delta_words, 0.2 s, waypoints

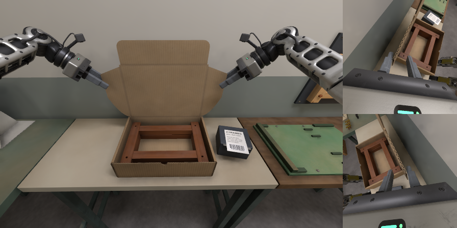R 200 221 493, -69 71 17, 24 0 97, 36. L -254 220 488, 68 70 19, 27 0 -96, 37. Base. Head 0 37. Camera 1348, 0 61 80, 100 0 0

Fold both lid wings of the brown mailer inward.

R left 14 down 15 away 3 tipaway 0 L right 14 down 14 away 3 tipaway 0 close 3 B500500500
